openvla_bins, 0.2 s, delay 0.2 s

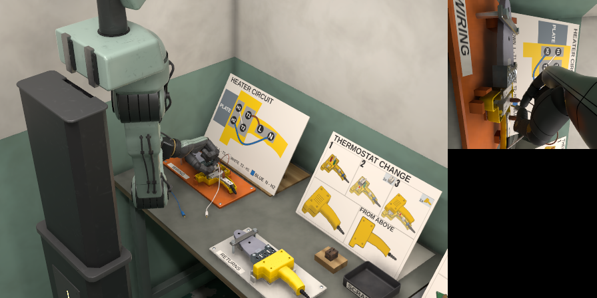R -26 67 2304, 75 65 12, 43 -62 66, 0, tips 22 44 129, 25 66 131, 8 54 76, -14 51 68. Camera 1396, -1 -84 -55

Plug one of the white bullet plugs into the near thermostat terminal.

128 129 129 117 138 118 0 129 130 127 128 128 128 128 128 128 128 128 128
